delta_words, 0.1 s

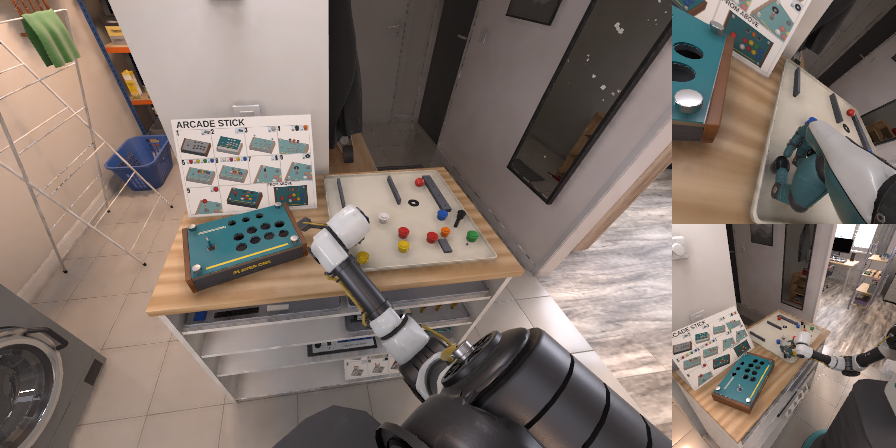R 33 587 516, 0 100 0, 12 0 99, 8, tips 17 31 107, 18 64 108, 6 43 74, -10 40 66, -22 39 60. Base. Head -38 42. Camera 611, 1 69 73, 100 -1 0

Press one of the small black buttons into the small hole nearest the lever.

R right 0 close 1t500501499i501498498m500500500r500500500l501500499 B500500500
